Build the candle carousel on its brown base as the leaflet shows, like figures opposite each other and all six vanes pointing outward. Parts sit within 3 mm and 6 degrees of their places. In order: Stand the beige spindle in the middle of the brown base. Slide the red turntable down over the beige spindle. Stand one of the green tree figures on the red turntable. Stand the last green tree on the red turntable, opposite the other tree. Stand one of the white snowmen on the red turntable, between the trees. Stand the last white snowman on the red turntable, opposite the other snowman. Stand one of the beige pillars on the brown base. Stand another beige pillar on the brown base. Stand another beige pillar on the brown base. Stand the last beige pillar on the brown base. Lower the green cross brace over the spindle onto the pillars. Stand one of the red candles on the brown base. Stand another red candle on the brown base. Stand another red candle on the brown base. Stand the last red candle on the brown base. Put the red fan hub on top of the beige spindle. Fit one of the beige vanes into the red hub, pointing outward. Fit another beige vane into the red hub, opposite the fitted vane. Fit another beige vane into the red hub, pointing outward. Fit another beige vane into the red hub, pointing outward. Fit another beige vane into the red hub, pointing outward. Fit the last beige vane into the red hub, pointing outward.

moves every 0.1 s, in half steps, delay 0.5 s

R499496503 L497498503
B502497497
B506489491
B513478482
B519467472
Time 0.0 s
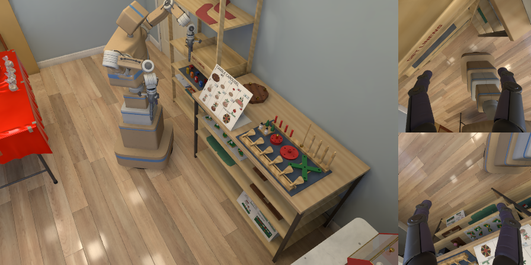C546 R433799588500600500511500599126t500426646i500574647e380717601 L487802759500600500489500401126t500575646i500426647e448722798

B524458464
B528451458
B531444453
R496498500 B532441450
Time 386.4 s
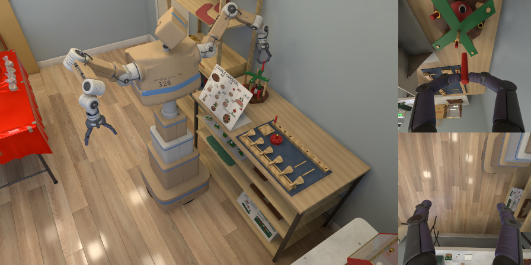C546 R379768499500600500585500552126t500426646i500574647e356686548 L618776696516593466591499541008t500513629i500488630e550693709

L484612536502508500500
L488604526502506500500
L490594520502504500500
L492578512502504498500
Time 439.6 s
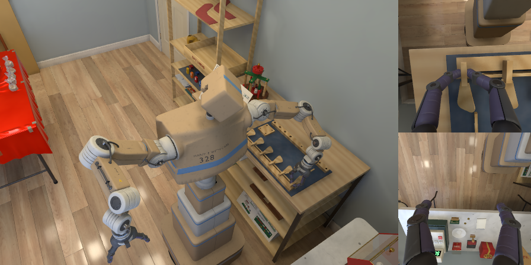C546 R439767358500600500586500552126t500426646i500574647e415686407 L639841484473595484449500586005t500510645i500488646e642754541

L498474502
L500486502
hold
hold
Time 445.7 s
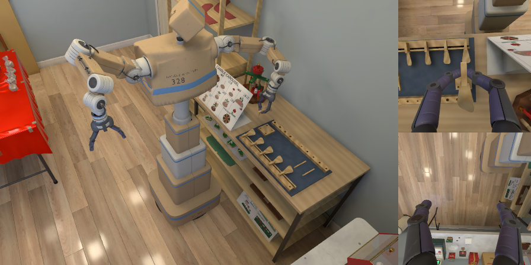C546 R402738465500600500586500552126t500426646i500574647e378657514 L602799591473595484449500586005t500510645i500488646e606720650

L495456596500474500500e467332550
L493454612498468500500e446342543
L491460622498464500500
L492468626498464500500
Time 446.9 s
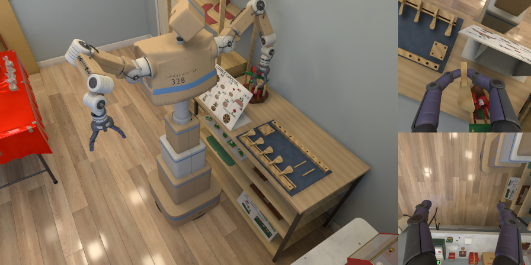C546 R402738465500600500586500552126t500426646i500574647e379657514 L600783639485596474415501552005t500510645i500488646e584669671

L504480626500464498500
L509480624502466498500
L519480620502466500500
L529486612502468500500
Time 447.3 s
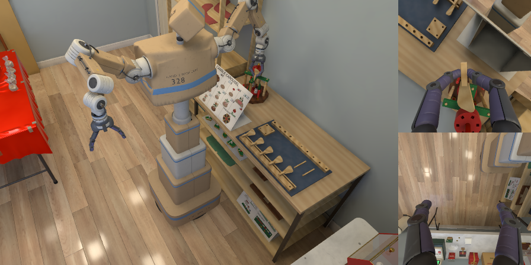C546 R402738465500600500586500552126t500426646i500574647e379657514 L599780665492596471404501529005t500510645i500488646e572665677

L535498596500472500500
L533512574502478498500
L527524548502484498500
L518530528502490500500
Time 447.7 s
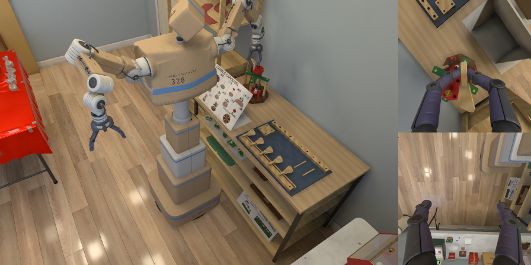C546 R402738465500600500586500552126t500426646i500574647e379657514 L600776690501596471400502504005t500510645i500488646e565667683

L508524512502496500500
L504514506
L500506500
L500502500
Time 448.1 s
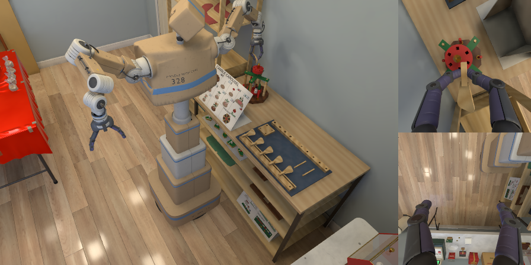C546 R402738465500600500586500552126t500426646i500574647e379657514 L607777709506595471401502485005t500510645i500488646e566677688

hold
hold
hold
hold
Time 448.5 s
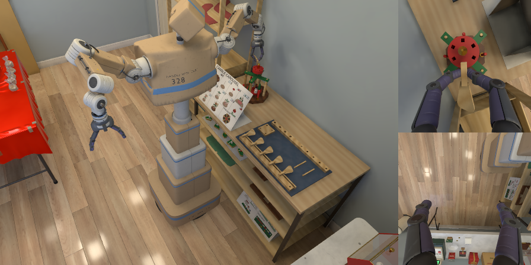C546 R402738465500600500586500552126t500426646i500574647e379657514 L609781711507596471402502483005t500510645i500488646e568684689

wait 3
L498500500500498500500
L498504498500494500500
L498506498
L500508500
L500508502
L500508500
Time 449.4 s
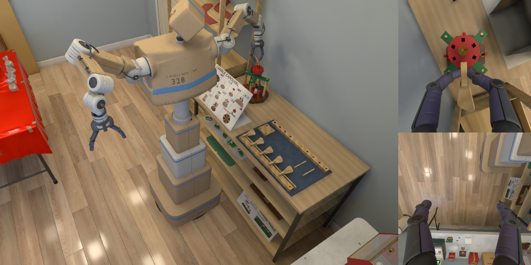C546 R402738465500600500586500552126t500426646i500574647e379657514 L609782711507596472402502483005t500510645i500488646e569684689

L498508498
L498508500
L498508500
L498508500
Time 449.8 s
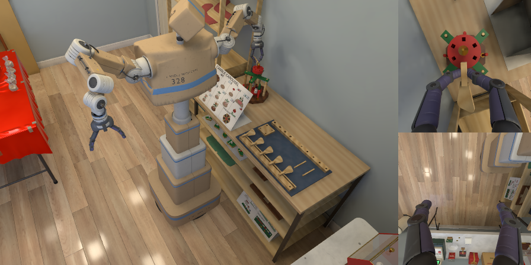C546 R402738465500600500586500552126t500426646i500574647e379657514 L609784711508596472402502480005t500510645i500488646e568685690

L500508500
L500508500
L498506498
hold
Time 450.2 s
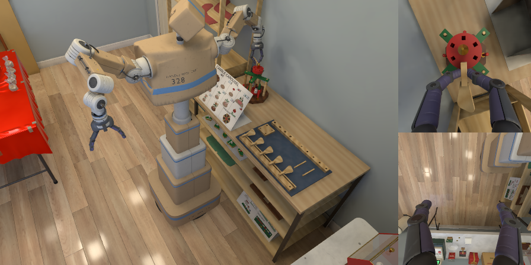C546 R402738465500600500586500552126t500426646i500574647e379657514 L609786711508596472402502480005t500510645i500488646e569687690

L498498500
hold
hold
hold
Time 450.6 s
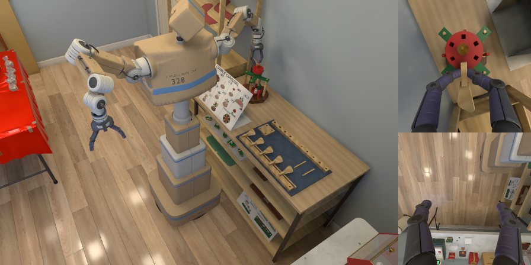C546 R402738465500600500586500552126t500426646i500574647e379657514 L610788711508596472402502480005t500510645i500488646e569689690

Lt500488495i500520491
Lt500500501i500501500
Lt500502500i500498500
Lt500504499i500496499
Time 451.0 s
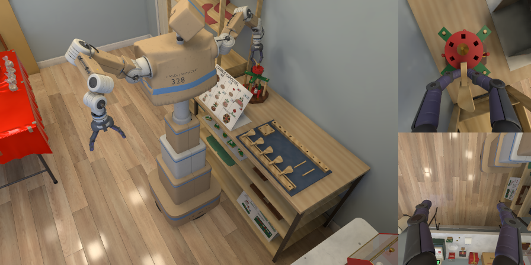C546 R402738465500600500586500552126t500426646i500574647e379657514 L609788711508596472402502480005t500510645i500488646e569689690

Lt500510499i500490499
Lt500519500i500482500
Lt500515501i500486501
Lt500508500i500492500
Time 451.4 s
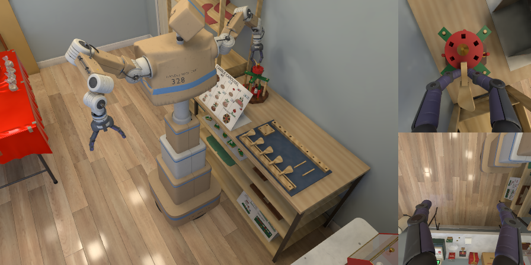C546 R402738465500600500586500552126t500426646i500574647e379657514 L610788711508596472402502480008t500512646i500487647e569689690

Li500498500
hold
L498494500
L498490502
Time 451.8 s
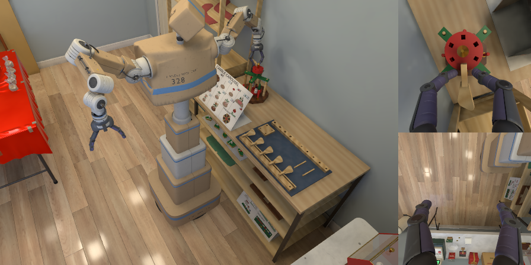C546 R402738465500600500586500552126t500426646i500574647e379657514 L610788711508596472402502480034t500526646i500475646e569689690

L496480504
L496468508
L496460510
L496456510
L496460508
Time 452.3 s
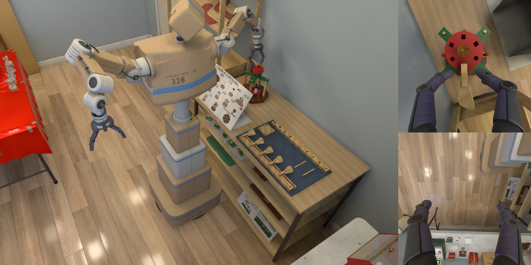C546 R402738465500600500586500552126t500426646i500574647e379657514 L609788711508596472402502480043t500530645i500471646e569689690

L496468506
L498480502
L498490502
hold
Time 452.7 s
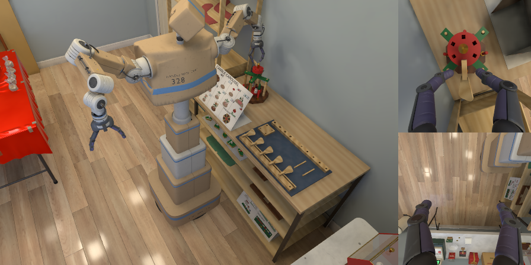C546 R402738465500600500586500552126t500426646i500574647e379657514 L609782713508596472402502480043t500530645i500471646e568686690

hold
hold
B501500500
B506498500
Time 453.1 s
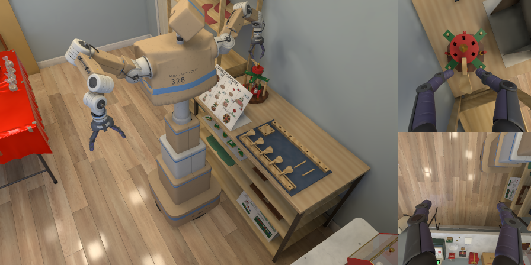C546 R402738465500600500586500552126t500426646i500574647e379657514 L609777714508596472402502480043t500530645i500471646e567682689

B514496500
B522494500
B528492500
B535489500
B541487500
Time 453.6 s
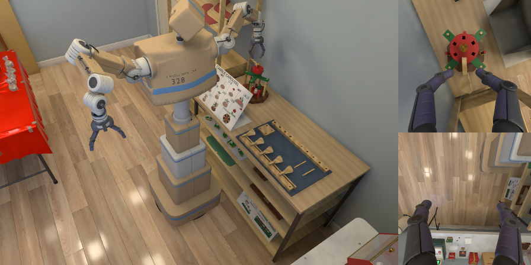C546 R402738465500600500586500552126t500426646i500574647e379657514 L609777714508596472402502480043t500530645i500471646e568682689

B545486500
B550485500
B553485500
B555484500
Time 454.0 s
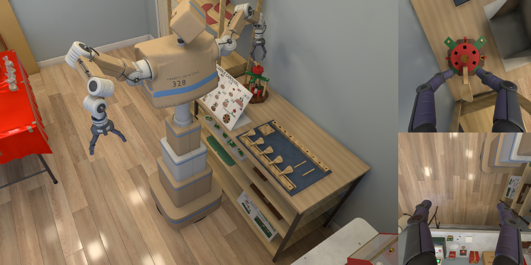C546 R404738457500600500586500552126t500426646i500574647e381657505 L611777706508596472402502480043t500530645i500471646e570682681

B555484500
B554484500
B553484500
B552484500
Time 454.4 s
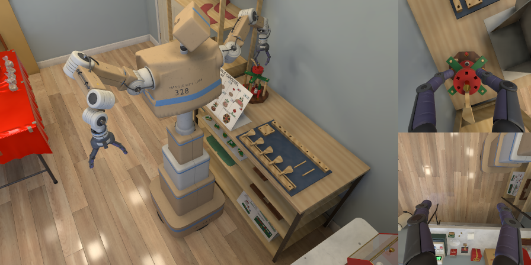C546 R408737439500600500586500552126t500426646i500574647e386657487 L615777688508596472402502480043t500530645i500471646e574682662

B548486501
B543488501
L498498502 B537489500
B532490500
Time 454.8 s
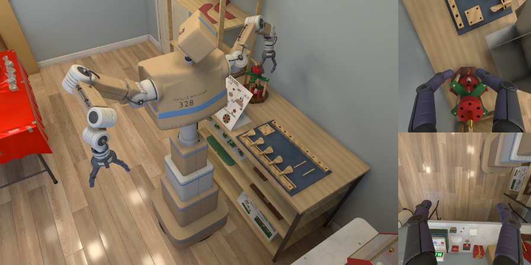C546 R415738416500600501586500552126t500426646i500574647e392657465 L622777665508596472402502480043t500530645i500471646e580682640

B525492500
B517495500
B509498500
hold
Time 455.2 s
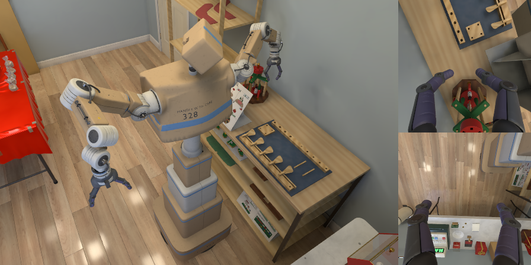C546 R420738395500600501585500552126t500426646i500574647e397657445 L627777645508596472402502480043t500530645i500471646e585682620

hold
hold
hold
hold
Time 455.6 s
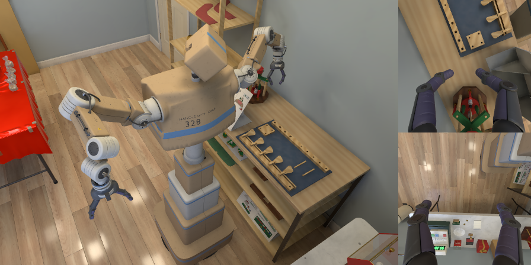C546 R423738385500600501586500552126t500426646i500574647e399657434 L629776634508596472402502480043t500530645i500471646e588682609

L500498484500504500500
L500500468500508500500
L499506444500516500500
L499512418500522500500
